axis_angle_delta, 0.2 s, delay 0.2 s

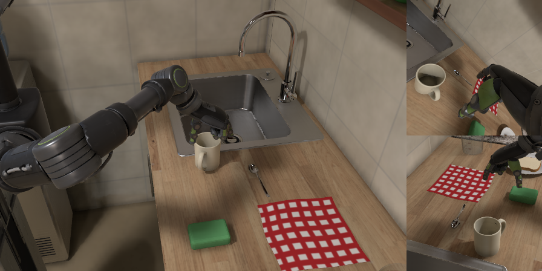R 541 -63 186, 0 0 -100, 100 0 0, 61, tips 16 -2 113, 17 100 109, 6 50 74, -12 46 67, -26 44 63. Camera 356 -856 800, 16 78 -60, 98 -19 1

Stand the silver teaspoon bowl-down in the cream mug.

position: 0.2 0.0 -0.1; rotation: -0.57 -0.59 0.58 0.1; gripper: 5.9; thumb: 0.0 0.2 0.0; index: -0.1 -0.3 0.0; middle: 0.0 0.0 -0.2; ring: 0.0 0.1 -0.3; little: 0.0 0.0 -0.4
